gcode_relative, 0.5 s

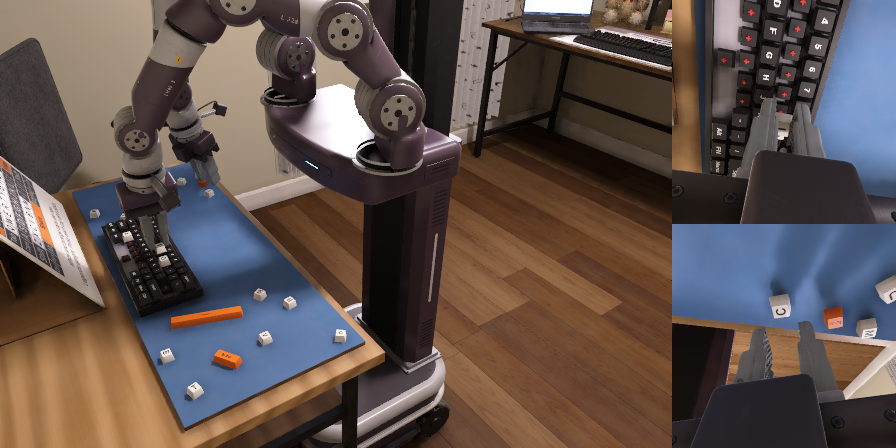R 273 -197 815, -26 -10 -96, 38 -92 -1, 25. L 455 14 830, 0 -10 -100, -100 2 0, 15. Base. Camera 623 906 1399, -45 -71 -54, -84 54 -1

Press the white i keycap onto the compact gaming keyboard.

T1 G91 G1 X-1.0 Y0.6 Z-1.4 A-0.1 B0.0 C-0.2 S25.5
T2 G91 G1 X-0.2 Y-0.6 Z-1.0 A0.0 B0.0 C0.0 S11.7
